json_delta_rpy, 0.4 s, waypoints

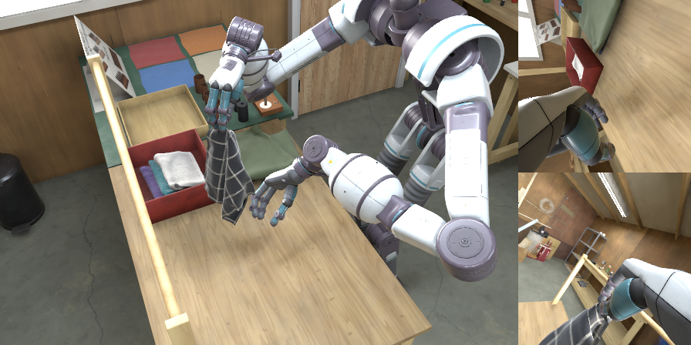R 667 102 489, 36 39 -85, 57 63 53, 0, tips 23 51 154, 31 69 155, 5 60 154. L 586 190 181, 64 49 -59, -37 87 33, 44, tips 21 -26 153, 30 -90 155, 6 -90 154. Base. Camera 868 1005 1221, -22 -67 -71, -94 35 -4

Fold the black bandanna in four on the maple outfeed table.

{"right": {"position": {"x": 5.9, "y": 0.8, "z": 0.2}, "rotation": {"roll": -0.3, "pitch": 0.3, "yaw": -0.1}, "thumb": {"thumb_x": 1.4, "thumb_y": 26.9, "thumb_z": -11.6}, "index": {"index_x": -1.6, "index_y": -18.1, "index_z": -7.9}, "middle": {"middle_x": 1.2, "middle_y": -8.3, "middle_z": -5.0}}, "left": {"position": {"x": 2.1, "y": -22.0, "z": -2.6}, "rotation": {"roll": 8.4, "pitch": -7.7, "yaw": -10.5}, "thumb": {"thumb_x": 0.2, "thumb_y": -0.1, "thumb_z": 0.0}, "index": {"index_x": 0.0, "index_y": -0.1, "index_z": 0.0}, "middle": {"middle_x": 0.0, "middle_y": -0.1, "middle_z": 0.0}}, "base": {"forward": -0.3, "left": 0.0, "turn_left": 0.0}}
